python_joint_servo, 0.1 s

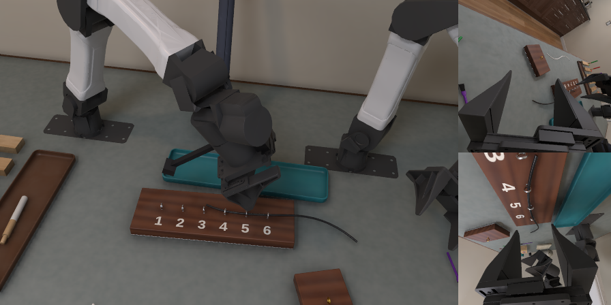R joints 57 22 88 44 68 -38, 268 94 88, -9 54 -84, -98 -18 0, 55. L joints -61 5 131 68 27 101, 315 406 125, 68 -60 -42, -33 -76 55, 75. Camera 799 140 702, -71 -10 -70, -16 99 2
right.servo_j([1.000, 0.391, 1.529, 0.776, 1.192, -0.662])
right.gripper.move(0.055)
left.servo_j([-1.060, 0.091, 2.291, 1.183, 0.475, 1.755])
left.gripper.move(0.075)

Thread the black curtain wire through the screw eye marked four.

right.servo_j([0.957, 0.292, 1.601, 0.822, 1.203, -0.663])
right.gripper.move(0.075)
